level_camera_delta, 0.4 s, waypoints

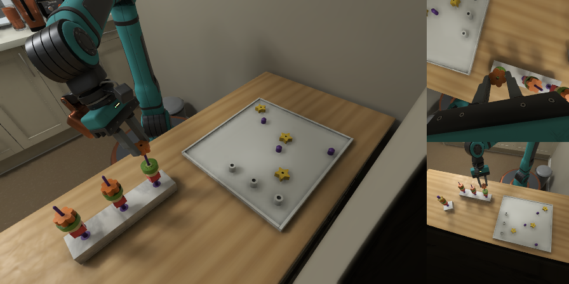R -192 351 363, 33 94 -9, -27 0 -96, 32. Camera 540, -4 70 72, 100 6 0

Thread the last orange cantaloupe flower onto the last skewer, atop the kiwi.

R500542500500499499498
